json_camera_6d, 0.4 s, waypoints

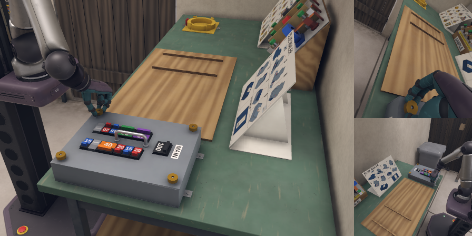R -258 -26 1071, -1 82 57, 56 -47 68, 16, tips 12 31 124, 25 60 125, 6 65 125, -10 40 59, -21 40 53. Base. Camera 672, 1 -83 -56
{"arm": {"position": [-0.258, -0.026, 1.071], "rotation": [-0.829, -0.324, 0.456, 0.559, -0.467, 0.685], "gripper": 0.016, "thumb": [0.012, 0.031, 0.124], "index": [0.025, 0.060, 0.125], "middle": [0.006, 0.065, 0.125], "ring": [-0.010, 0.040, 0.059], "little": [-0.021, 0.040, 0.053]}, "base": [0.000, 0.000, 0.000]}

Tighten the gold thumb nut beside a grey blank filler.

{"arm": {"position": [-0.257, -0.027, 1.070], "rotation": [-0.511, -0.491, 0.706, 0.860, -0.285, 0.424], "gripper": 0.000, "thumb": [0.020, 0.063, 0.110], "index": [0.021, 0.046, 0.119], "middle": [0.005, 0.048, 0.117], "ring": [-0.010, 0.041, 0.056], "little": [-0.021, 0.040, 0.052]}, "base": [0.000, 0.000, 0.000]}
